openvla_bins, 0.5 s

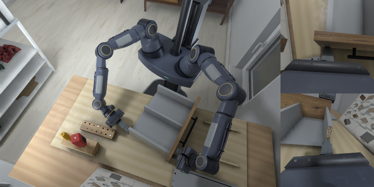R -76 209 961, 75 66 -5, -54 57 -62, 0. L 179 332 856, -41 21 89, 53 -74 42, 0. Base. Camera 988, -2 -51 -86

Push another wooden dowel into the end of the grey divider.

121 124 131 128 128 128 1 134 131 125 128 128 128 0 128 128 128
